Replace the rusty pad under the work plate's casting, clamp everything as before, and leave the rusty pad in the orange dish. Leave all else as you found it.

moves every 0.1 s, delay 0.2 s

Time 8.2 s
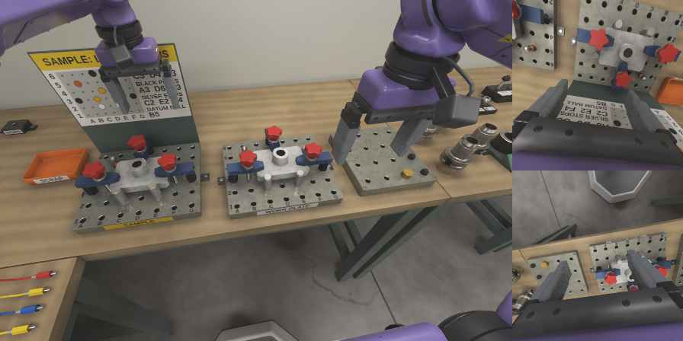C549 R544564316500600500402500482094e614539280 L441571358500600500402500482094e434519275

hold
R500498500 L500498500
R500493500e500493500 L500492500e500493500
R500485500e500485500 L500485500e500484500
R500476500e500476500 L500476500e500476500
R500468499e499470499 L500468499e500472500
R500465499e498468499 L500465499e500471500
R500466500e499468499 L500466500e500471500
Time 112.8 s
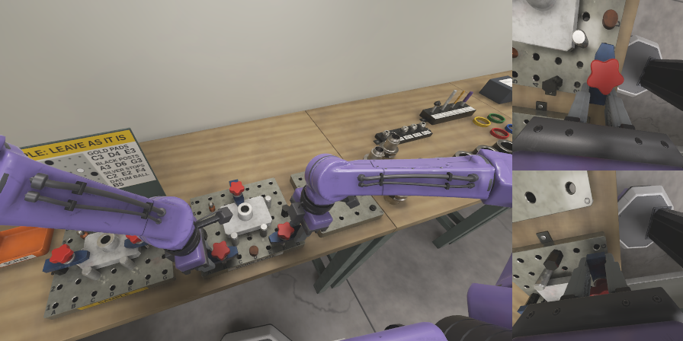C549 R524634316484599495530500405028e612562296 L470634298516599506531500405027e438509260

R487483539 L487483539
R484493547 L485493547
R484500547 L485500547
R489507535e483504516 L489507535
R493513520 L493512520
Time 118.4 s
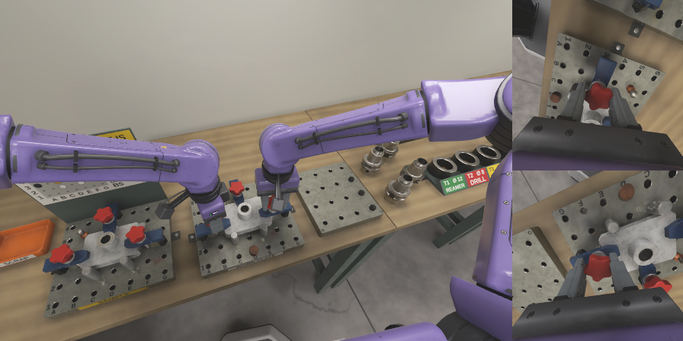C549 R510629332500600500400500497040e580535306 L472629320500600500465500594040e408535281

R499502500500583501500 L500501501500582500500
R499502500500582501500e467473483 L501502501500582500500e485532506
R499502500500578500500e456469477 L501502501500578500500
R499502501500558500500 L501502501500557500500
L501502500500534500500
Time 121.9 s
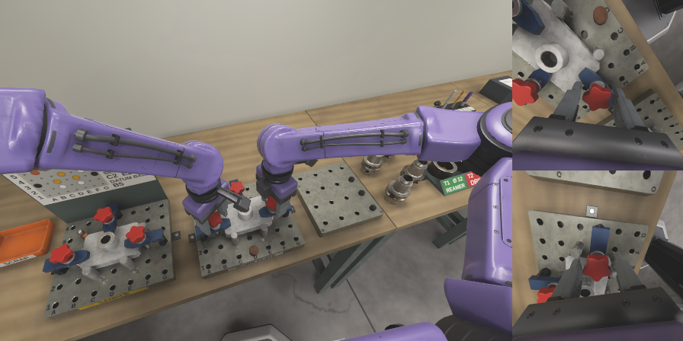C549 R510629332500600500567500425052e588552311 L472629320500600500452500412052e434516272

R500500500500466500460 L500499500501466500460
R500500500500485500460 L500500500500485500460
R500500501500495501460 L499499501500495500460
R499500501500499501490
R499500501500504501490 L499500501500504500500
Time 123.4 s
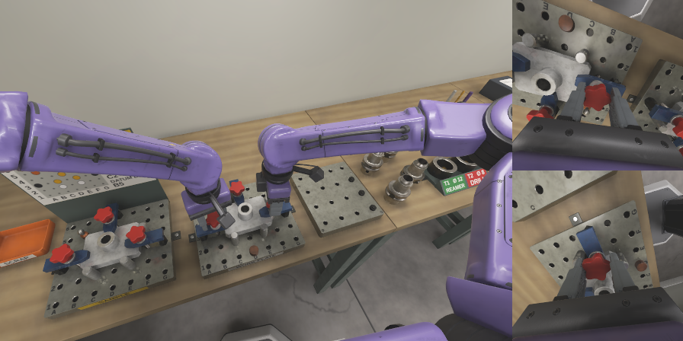C549 R510629332500600500499500400040e587548310 L472629320500600500405500467040e427520274

R501500501500582500500e484472492 L501500500500583500500
R501500501500582500500 L502500500500583500500
R501500500500582500500e481471490 L502500500500583500500e471533511
R501500500500582500500 L502500499500582500500
R501500500500582500500e476471487 L502500499500582500500e476533509
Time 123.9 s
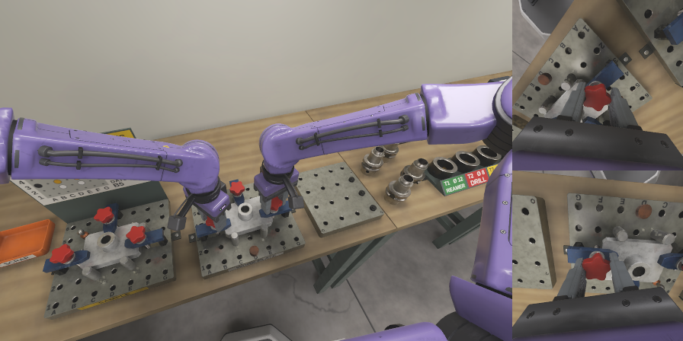C549 R510629332500600500410500456040e582538307 L472629320500600500428500570040e413530279

R501500499500582500500 L501500499500583500500
R501500499500582500500e471473484 L501500499500583500500e481533507
R501500499499582500500 L501500499500583500500
R501500498499582500500e467475482 L501499498500583500500e485532505
R501500498499578500500 L500499498500579500500
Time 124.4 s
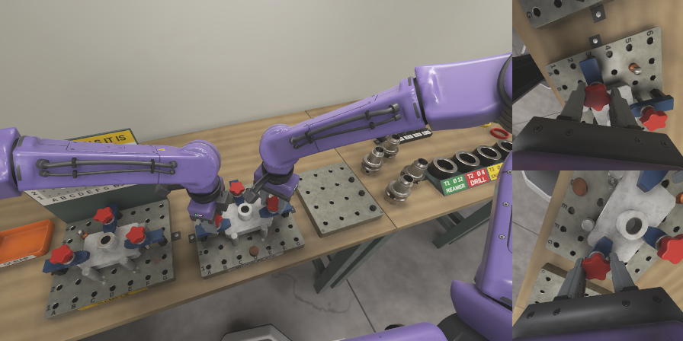C549 R510629332500600500420500560040e572526301 L472629320500600500529500596040e404542282

R500499498500558500500 L500499498500558500500
L500499499500535500500
R500499498
hold
hold
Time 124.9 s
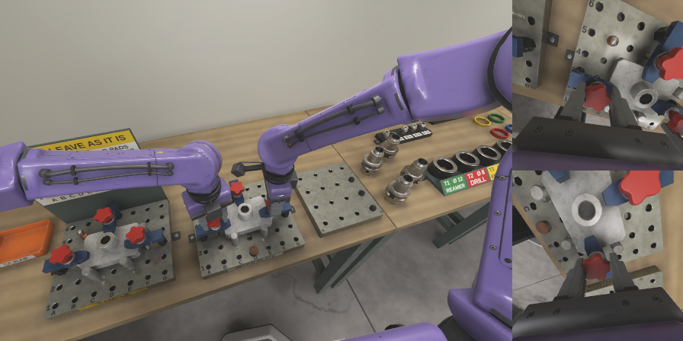C549 R510629332500600501489499599040e561518295 L472629320500600500590500545040e399552284

hold
R500499498499500500512 L499499499500500500512
hold
hold
R499500500500499500500 L500500499
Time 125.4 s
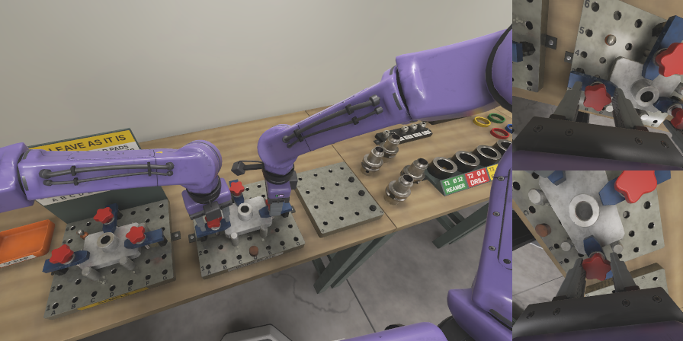C549 R510629332500600500492500600052e560517294 L472629320500600500591500542052e399552284

R500500500500495500500 L500501500500496500500
R500500500500475500500 L500500500500476500500e502494499
R500500500500452500500 L500500500500452500500
R500500500500433500500 L501500499500433500500e510478497
R500500500500424500500 L501500500500424500500
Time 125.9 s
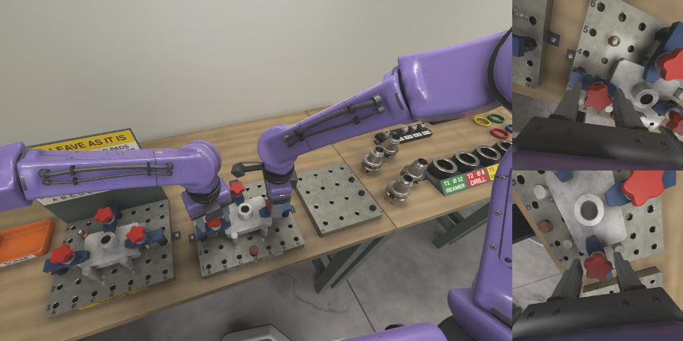C549 R510629332500600500479500598052e561518295 L472629320500600500585500552052e399552284

R500500500501420500500e533527518 L501500500500420500500e514472495
R500500500501419500500 L500499500500419500500
R500500500500419500500e531530517 L499499500500419500500e518471494
R501500501500419500500 L500499500500419500500
R500500501500419500500e525531514 L500500500500418500500e522470492
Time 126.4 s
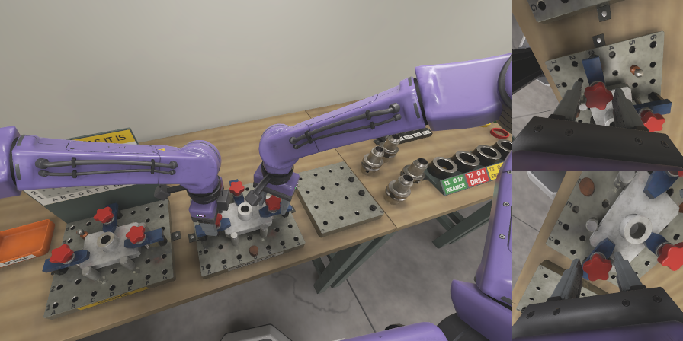C549 R510629332500600500406500533052e572526302 L472629320500600500500500600052e404542283

R501500501500419500500 L500500500500418500500
R500500500500419500500e520530510 L500500500500418500500
R500500500500419500500 L499499500500418500500
R500500500500418500500e516529508 L499499500500418500500e532473488
R500500500500418500500 L500499501500419500500
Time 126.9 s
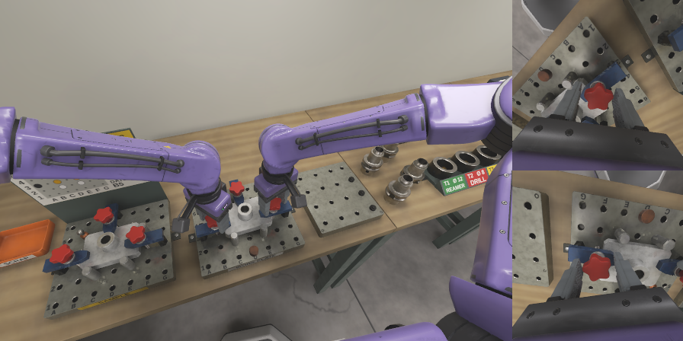C549 R510629332500600500428500431052e582538307 L472629320500600500411500545052e414530279

R500500501500419500500e513528507 L500500501500419500500
R500500501500419500500 L500500501501419500500
R501500500500419500500 L499500501501418500500e539480485
R501500500500418500500 L499499500501418500500
R500500500500418500500e510523503 L499499500500419500500
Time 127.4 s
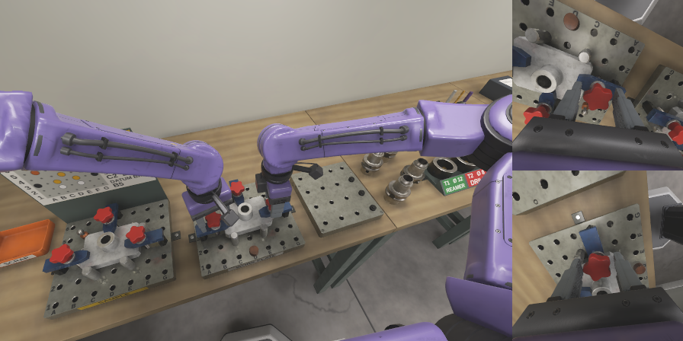C549 R510629332500600500528500404052e587549310 L472629320500600500419500441052e428519274

R500500500500422500500 L499500500500423500500
R500500500500443500500 L500500501500443500500
R500500500500467500460 L500500501501467500460
R500500500500486501460 L500500500501486500460
R500500500500495501460 L499500500500495500460
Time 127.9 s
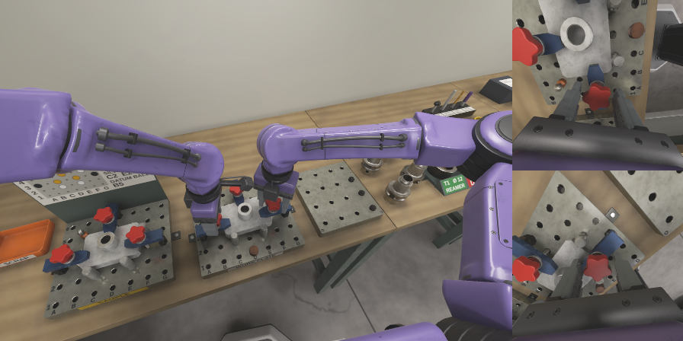C549 R510629332500600500595500470052e589557311 L472629320500600500504500400052e443514269

L499500499500499500490
L499500499500500500490
L499500499500501500490
R501499500500500499460
hold
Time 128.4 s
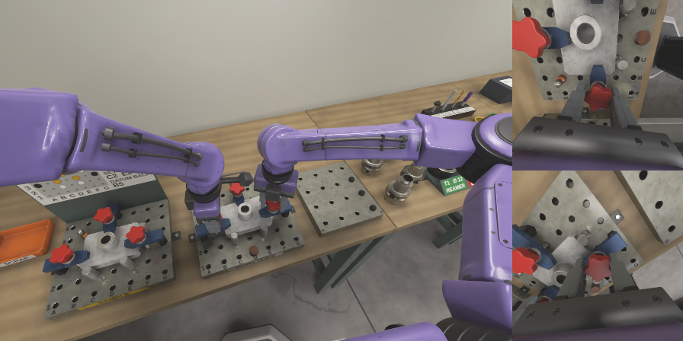C549 R510629332499600500597501478040e590558311 L473629320500600500512500401040e445514268

R501499500500504499500 L499500499500505500500
R501499499500524499500e499495499 L499500498500525500500e484502505
R501500499500548499500 L499500498500549500500
R501500499500568499500e495484498 L499500498500568500500
R501500499500577499500 L499500499500578500500
R501500499500581499500 L499500499500581500500e456516516
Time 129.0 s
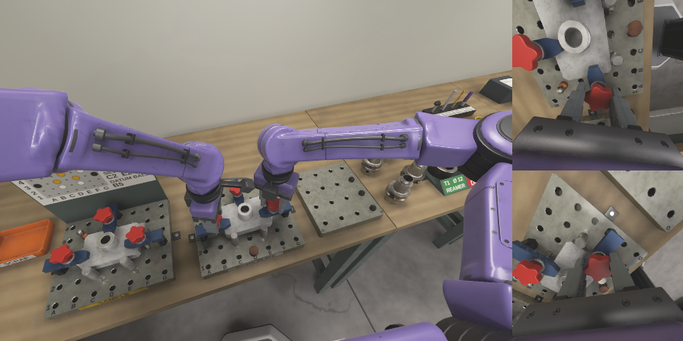C549 R510629332499600500587501452040e590557311 L472629320500600500483500401040e442514269

R501500499499582499500 L499500499500582500500
R501500499499583500500e490475495 L499500499500583500500e456523516
R501500498499583500500 L499500500500583500500
R500500498499582500500e488475494 L499500500500582500500e460529515
R500499498499582500500 L499500500500582500500
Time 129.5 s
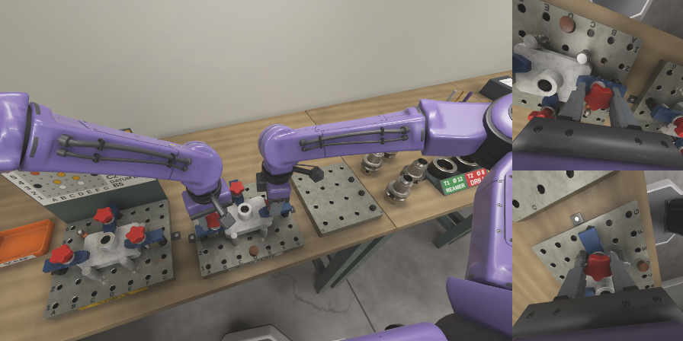C549 R510629332500600501499501400040e587548310 L472629320500600500405500468040e426520275

R500499498499582500500e485474492 L499500501500582500500e465532513
R499499498499582500500 L500500501500582500500
R499499499499582501500e481472490 L500500501500581500500e472533511
R499499499499582501500 L500500501500581500500
R499499499500582501500e476472487 L500500501500581500500e478533509
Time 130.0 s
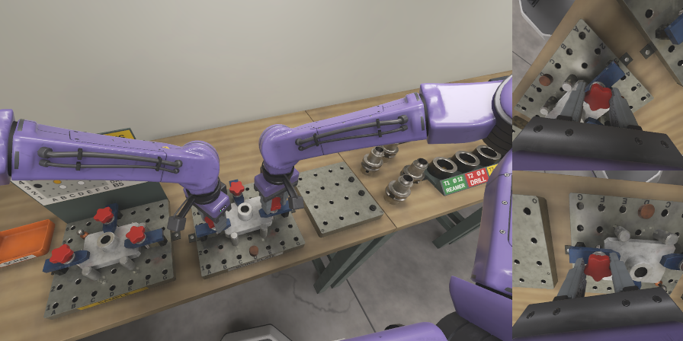C549 R510629332500600501410501456040e581537307 L472629319500600500429500570040e412531280

R499499499500583501500 L501500501500582500500
R498499499500583501500e472473484 L501500501500582500500e482532506
R498499500500582501500 L501500501500582500500
R499499500500582501500e467475481 L502500500500582500500e486532505
R499499500500578501500 L502500500500578500500
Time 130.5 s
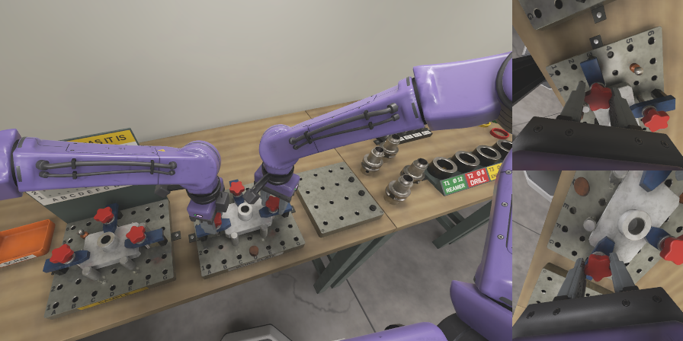C549 R511629332501600500420501560040e572526302 L472629320499600500530500595040e403543283

R499499501501558501500 L502500500500557500500
R499499501501534500500
L502500499500515500500
hold
hold
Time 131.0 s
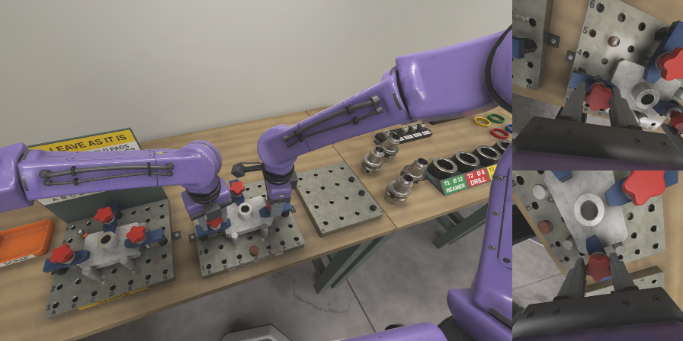C549 R510629332500600499488501599040e560518295 L472629320500600501590500544040e399552284

hold
hold
R500499501501500500512 L502499499499499500512
hold
hold
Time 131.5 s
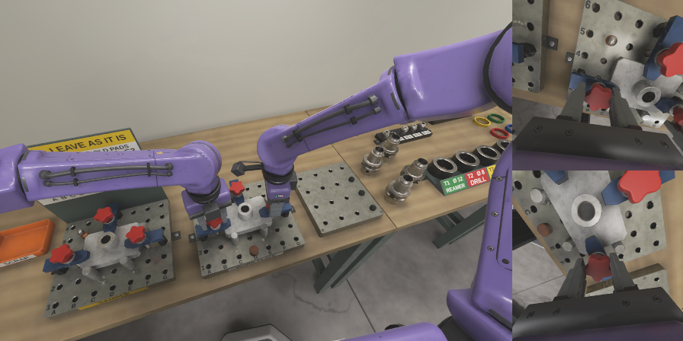C549 R510629332500600499491501600040e560517295 L472629320500600501591500541040e399553284

L500500500
R500500500500496500500 L500500500500496500500
R500500500500475500500 L500500500500476500500e501494499
R500500500500452500500 L500500500501452500500
R500500500500433500500 L500500500500433500500e508477496
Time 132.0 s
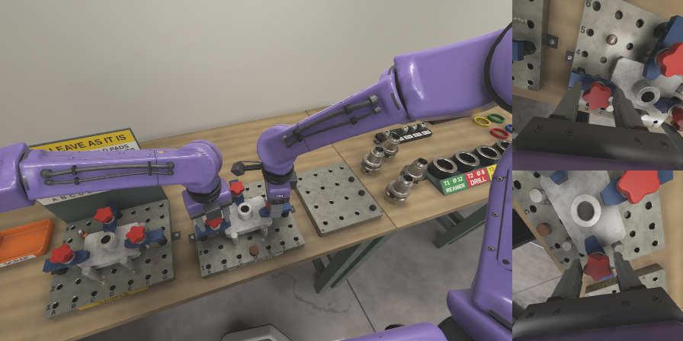C549 R510629332500600500489500599052e559517294 L472629320500600500590500543052e399553285

R500500500500424500500 L501500500500424500500
R500500500500420500500e535527519 L500500500500420500500e513473495
R500500500500419500500 L500500500500419500500
R500500501500419500500e532531517 L499500500500418500500e517472494
R501500501500419500500 L500500500500418500500
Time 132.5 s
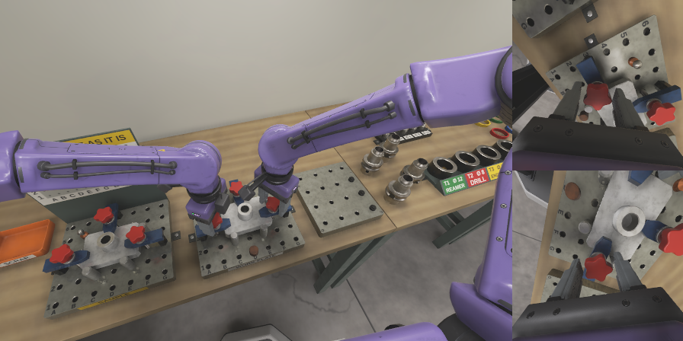C549 R510629332500600500415500553052e569524300 L472629320500600500522500598052e403544283

R501500501500419500500e526531513 L500500500500418500500e522470492
R500500500500419500500 L500500500500419500500
R500500500500419500500e520530511 L500500500500419500500e527470490
R500500500500419500500 L499499500500418500500
R500500500500418500500e517529508 L499499500500418500500e532472488
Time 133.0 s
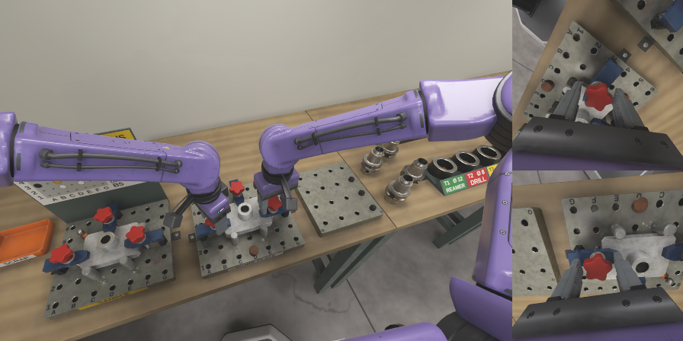C549 R510629332500600500414500449052e580535306 L472629320500600500423500564052e411533280

R501500500500418500500 L500499500500418500500
R501500500500418500500e513527506 L500500500500419500500e536476487
R500500500500419500500 L500500501500419500500
R500500500500419500500e510526505 L499500501500419500500e539481486
R500500500500419500500 L499500501500418500500
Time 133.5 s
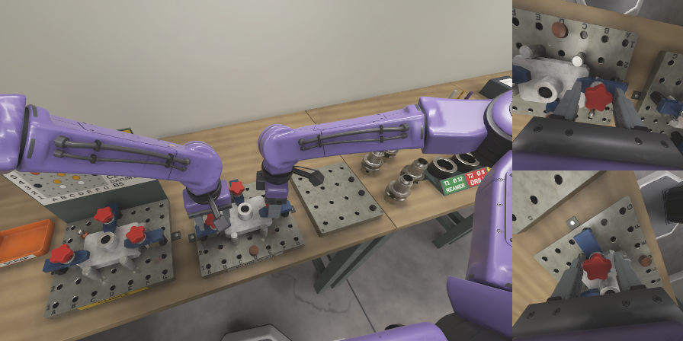C549 R510629332500600500507500400052e586546309 L472629320500600500408500460052e424522276

R500500500500418501500 L499500500500418500500e541486485
R500500500500422501500 L500500500501422500500
R500500500500443500500 L500499500501443501500
R500500500501467500460 L500499501501467500460
R500500501501486500460 L500500500500486500460
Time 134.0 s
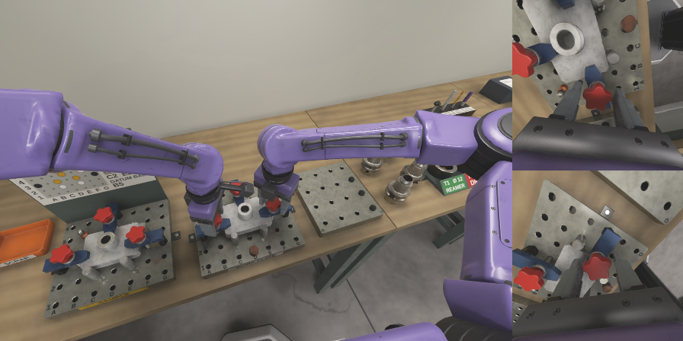C549 R510629332500600499591500459052e589555311 L472630320500600500492500400052e440515270

R500500500500495500460e502505500 L499500500500495500460
L499500501500499500490
R499500500500499500460 L499500501500500500490
R499500500500500500500 L499500501500500500490
R499500500500504500500 L499500501500504500500
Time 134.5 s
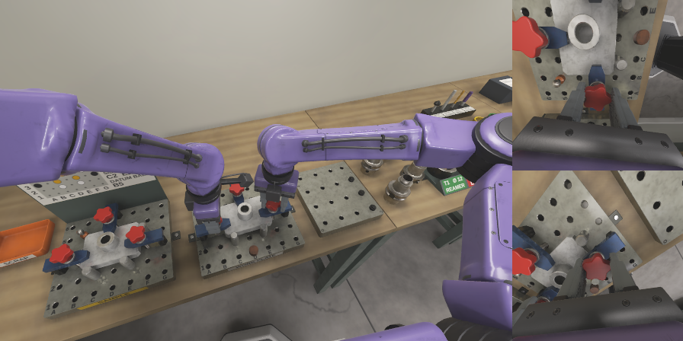C549 R510629332500600500597500477040e590557312 L472629320500600500512500401040e444514268

R499500500500525500500 L499500500500525500500e484503507
R499500500500548500500 L499500500500549500500
R499500500500567500500e495483498 L499500500500568500500
R499500500500576500500 L499500501500577500500
R499500500500580501500 L500500501500580500500e457517517
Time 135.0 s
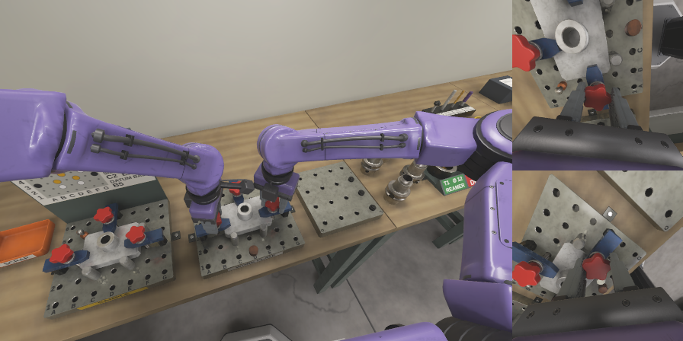C549 R510629332500600500587500451040e589556311 L472629320500600500482500402040e441515269

R499500501500581501500 L500500501499580500500
R499500501500582500500e491476495 L500500501499581500500
R500500501500582500500 L501500501499581500500
R500500501500582500500e488475493 L501500501499581500500e462529514
R500500501500582500500 L501500501500581500500
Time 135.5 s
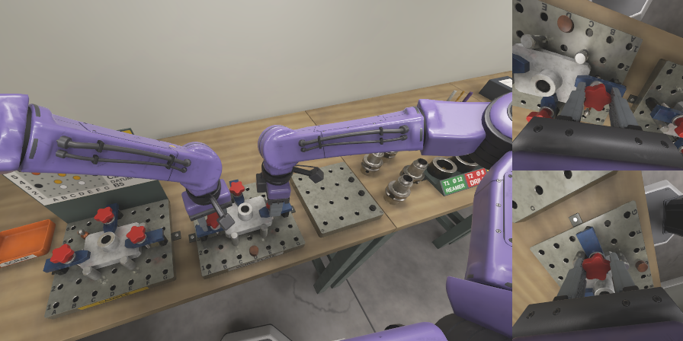C549 R510630332500600500498500400040e587547310 L472630320500600500405500469040e425521275

R500500501500582500500e485473491 L501500500500581500500e467532513
R500500501500582500500 L501500500500582500500
R501500500500582500500e481472489 L501500500500582500500e473533511
R501500500500582500500 L502500500500582500500
R501500500500582500500e476472487 L502500499500581500500e478533508
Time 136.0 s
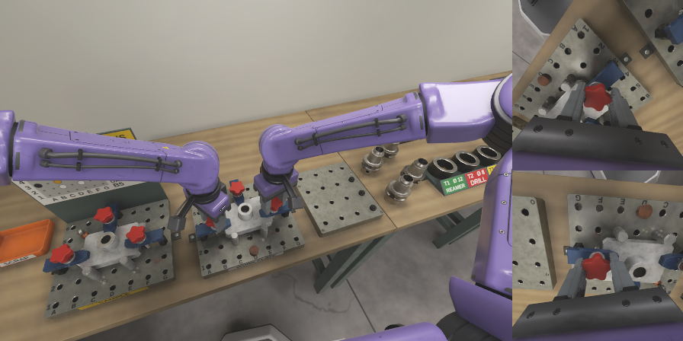C549 R510630332500600500410500456040e581537307 L472629320500600500429500570040e412532280

R501500500500581500500 L502500499500581500500
R501500499500581500500e471473484 L501500499500582500500e483532507
R501500499500582500500 L501500499500582500500
R501500499500582500500e466475481 L501500499500582500500e486531505
R501500499500578499500 L501500498500578500500
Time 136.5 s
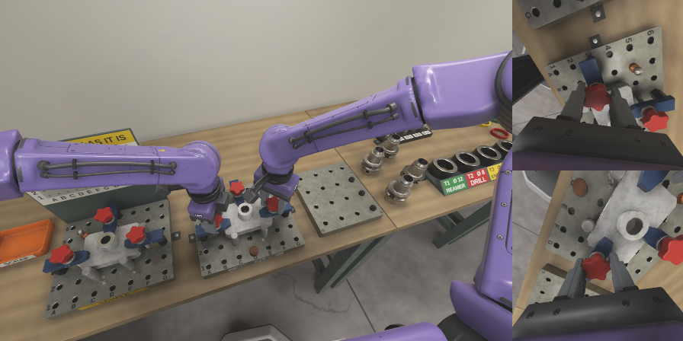C549 R510630332500600500420500560040e571525301 L472630320500600500530500595040e403544283

R501500499500557499500 L500500498500557500500
R500500499500533499500 L500500498500534500500
hold
R500499498500505499500
hold
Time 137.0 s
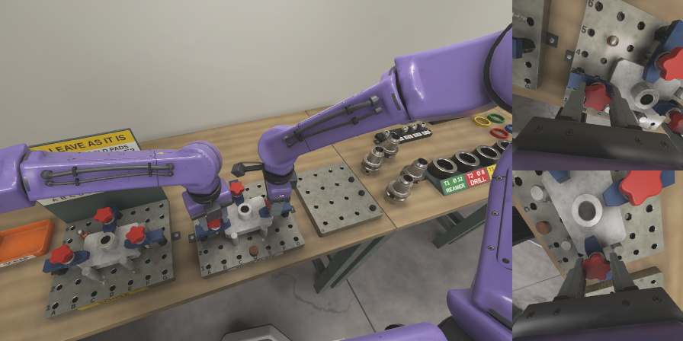C549 R510630332499600500489500599040e560518295 L472630320500600500590500544040e399553284

hold
hold
R500499498500500499512 L500500498500499500512
hold
hold
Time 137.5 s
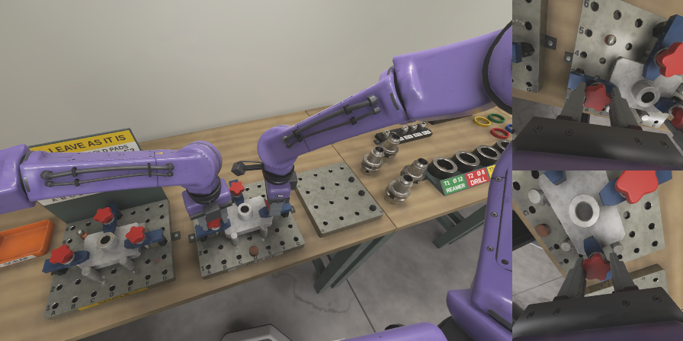C549 R510630332499600500491500600040e559517294 L472630320500600500591500541041e399553284

R500500500
R500501501500496500500 L500500500500496500500
R500501500500475500500 L500500500500476500500e502494499
R500500500500452500500 L500500500500452500500
R500499500500433500500 L500500500500433500500e508479497
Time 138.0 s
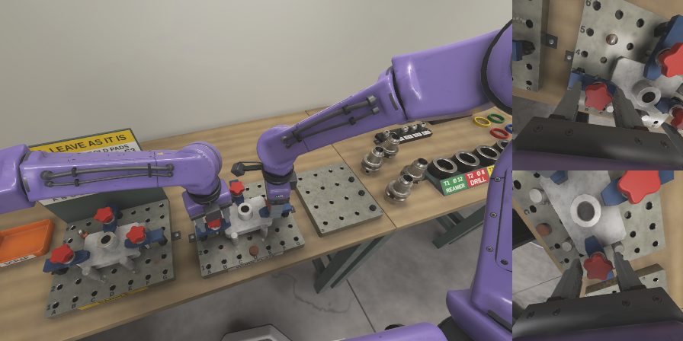C549 R510630332500600500489500599052e559517294 L472630320500600500590500544052e399553284

R501500500500424500500 L501500500500424500500
R501500501500420500500e535526519 L501500500500420500500e514472496
R500500501500419500500 L500499500500419500500
R500500500500419500500e532530517 L500499500500418500500e518471494
R500500500500419500500 L499499500500418500500
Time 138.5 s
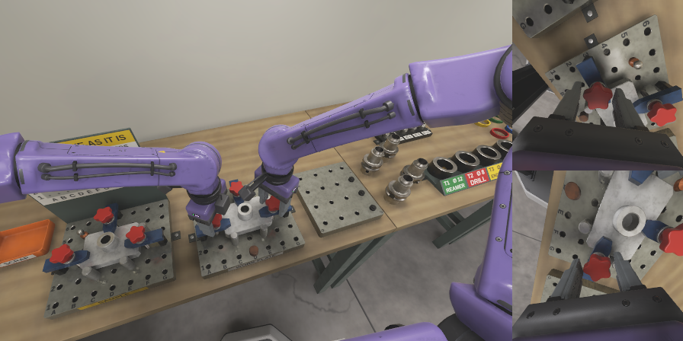C549 R510630332500600500415500553052e569523300 L472630320500600500522500598052e402545283

R501500500500419500500e526531514 L500500500500418500500e521471492
R500500501500419500500 L500500500500419500500
R500500501500419500500e521530511 L500500500500419500500
R500500501500419500500 L500499501500419500500
R500500500500418500500e517529508 L499499501500418500500e531472488
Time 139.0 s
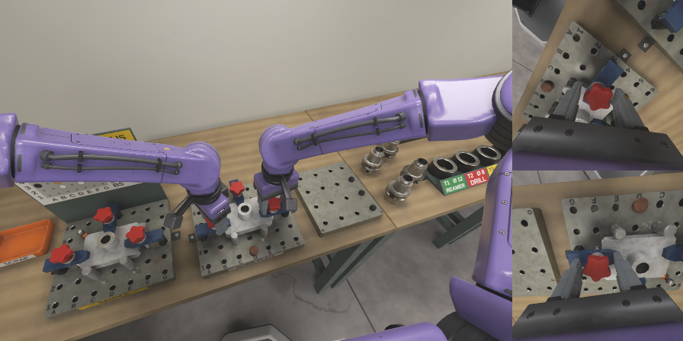C549 R510630332500600500414500449052e579535306 L472630320500600500423500564052e410533281

R500500500500418500500 L499499501500418500500
R501500500500418500500e514528506 L499500500500418500500e535476487
R500500500500419500500 L500500500501419500500
R501500500500419500500e511526505 L500500500501419500500e539479486
R500500500500419501500 L500499500501419500500
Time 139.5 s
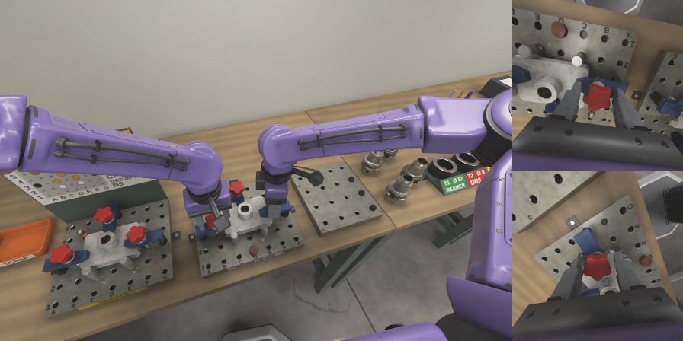C549 R510629332500600500507500400052e586546309 L472630320500600500408500460052e423522276

R500500500500419501500e508525504 L499499500500418500500
R500500500500422500500 L499499501500422500500
R500500500501443500500 L500500501500443500500
R500500500501466500460 L500500501501467500460
R500500500500485500460 L500500500501486500460
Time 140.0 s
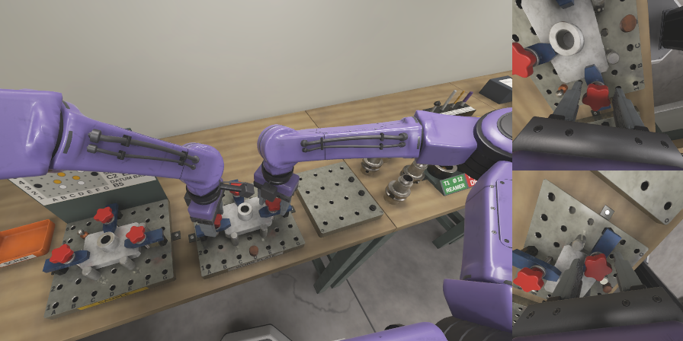C549 R510630332500600500591500459052e589555311 L472630320500600500492500400052e439515270

R500500500500495500460 L499500500500495500460
R501500500500499500490 L499500499500499500490
R501500500500504500490 L500500499500504500490
R501500500500525500490e499496499 L500500499500525500490e484503506
R501500500500549500500 L500500499500549500500
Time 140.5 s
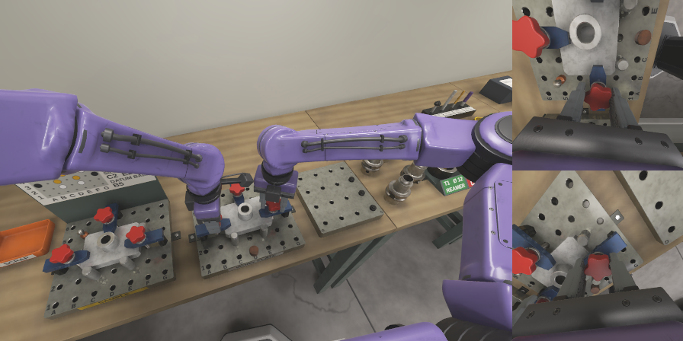C549 R510630332500600500598500478041e590557311 L472630320500600500512500401040e444514269

R501500500500568500500e496483497 L500500499500568500500
R501500500500577500500 L499500499500578500500
R501500499500581500500e493478496 L499500499499581500500e455518516
R501500499500583500500 L499500499499582500500
R501500499500583500500e491475494 L499500499499582500500e456524517
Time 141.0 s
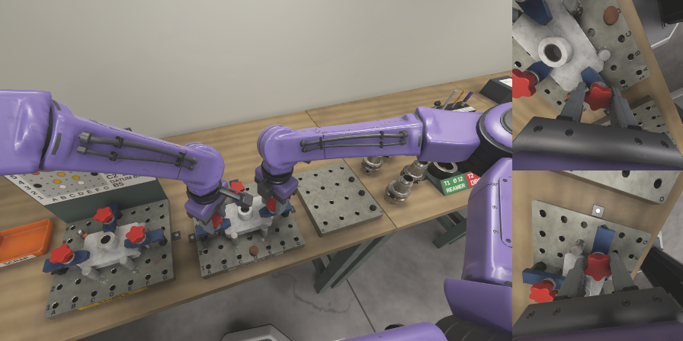C549 R510630332500600500561500421041e588553311 L472630320500600501445500417040e435516272

R501500499500583500500 L499500499499582500500
R500500499500583500500e488474493 L499500500499582500500e461529515
R500500499500583500500 L499500500499581500500
R500500498500583500500e484473491 L499500500500581500500e466533513
R500500498500583500500 L500500501500581500500
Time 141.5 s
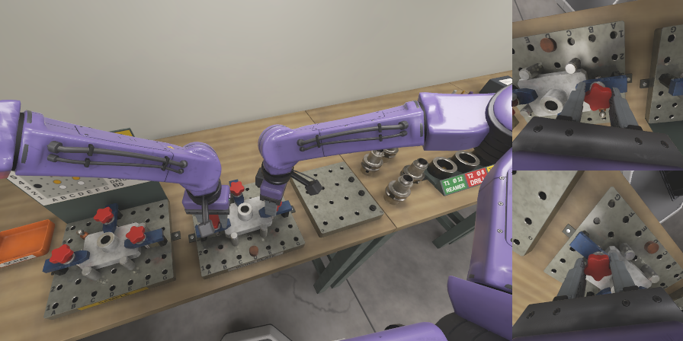C549 R510630332500600500457500410041e584543309 L472630320500600500401500512040e419525277

R500500499500583500500e480471489 L500500501500582500500e472534510
R499500499500583500500 L500500501500582500500
R499500499500583500500e474471486 L500500501500582500500e478533508
R499500499500583500500 L501500501500581500500
R499500499500583500500e469472483 L501500501500581500500e483532506
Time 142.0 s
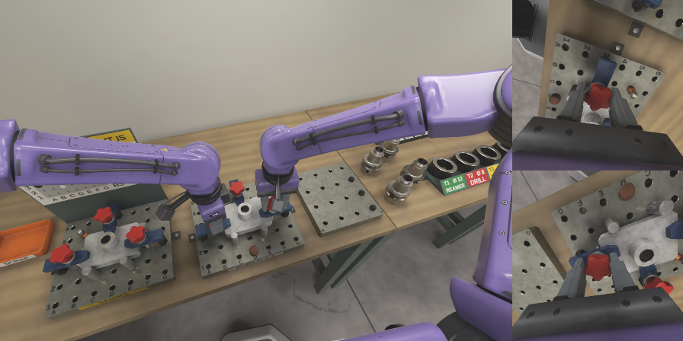C549 R510630332500600500400500497041e577532305 L472630320500600500466500594040e407537282

R499500499500583500500 L501500501500581500500
R499500500500583500500e465474481 L501500500499582500500e486531505
R499500500500579500500 L501500500499578500500
R499500500500559500500 L501500500499557500500
L501500500499534500500
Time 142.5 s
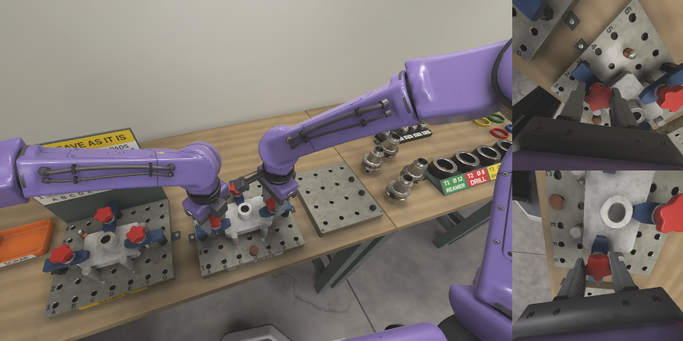C549 R510630332500600500452500588041e566521298 L472630320500600501568500574040e401549284

R499499501500516500500
hold
hold
hold
R499499501500501500512 L501500499499499500511
